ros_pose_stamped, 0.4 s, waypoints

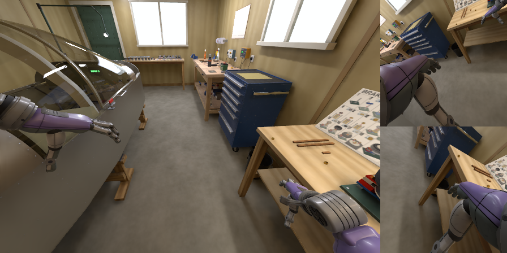R 408 -351 809, 0 0 -100, 90 -44 0, 96, tips 15 -31 112, 21 124 112, 4 124 113, -13 125 109. L 417 268 1068, 0 0 -100, -71 71 0, 96, tips 15 26 115, 22 -118 116, 4 -119 117, -12 -120 113. Base. Head 0 34. Camera 179 0 1317, 83 0 -56, 0 -100 0
right_pose: {position: {x: 0.4085, y: -0.3513, z: 0.8092}, orientation: {x: -0.850, y: -0.527, z: -0.002, w: 0.000}}
right_gripper: {position: 0.0960}
right_thumb: {thumb_x: 0.0151, thumb_y: -0.0308, thumb_z: 0.1117}
right_index: {index_x: 0.0210, index_y: 0.1239, index_z: 0.1124}
right_middle: {middle_x: 0.0038, middle_y: 0.1242, middle_z: 0.1134}
right_ring: {ring_x: -0.0127, ring_y: 0.1246, ring_z: 0.1091}
left_pose: {position: {x: 0.4171, y: 0.2682, z: 1.0681}, orientation: {x: 0.383, y: -0.924, z: 0.000, w: 0.002}}
left_gripper: {position: 0.0960}
left_thumb: {thumb_x: 0.0150, thumb_y: 0.0255, thumb_z: 0.1151}
left_index: {index_x: 0.0216, index_y: -0.1184, index_z: 0.1159}
left_middle: {middle_x: 0.0037, middle_y: -0.1193, middle_z: 0.1170}
left_ring: {ring_x: -0.0123, ring_y: -0.1199, ring_z: 0.1135}
base: {forward: 0.0000, left: 0.0000, turn_left: 0.000}
head: {pan: 0.001, tilt: 0.600}

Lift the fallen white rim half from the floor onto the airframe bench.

right_pose: {position: {x: 0.3784, y: -0.3637, z: 0.7429}, orientation: {x: -0.921, y: -0.390, z: -0.001, w: -0.003}}
right_thumb: {thumb_x: 0.0150, thumb_y: -0.0312, thumb_z: 0.1121}
right_index: {index_x: 0.0210, index_y: 0.1234, index_z: 0.1120}
right_middle: {middle_x: 0.0038, middle_y: 0.1236, middle_z: 0.1129}
right_ring: {ring_x: -0.0127, ring_y: 0.1244, ring_z: 0.1092}
left_thumb: {thumb_x: 0.0143, thumb_y: 0.0266, thumb_z: 0.1146}
left_index: {index_x: 0.0215, index_y: -0.1183, index_z: 0.1155}
base: {forward: 0.0001, left: -0.0001, turn_left: 0.000}
